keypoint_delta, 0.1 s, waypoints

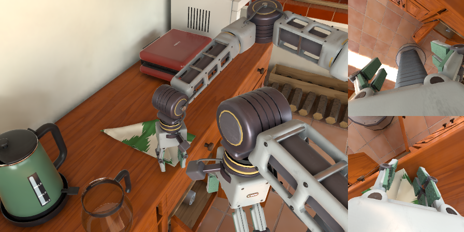R -7 704 628, 1 100 0, -97 1 -24, 50. L 106 488 301, 0 100 0, -26 0 97, 112. Camera 732, 0 64 77, 100 0 0

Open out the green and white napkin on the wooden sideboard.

R500504500499499499499499499 L501500500499500500499500500
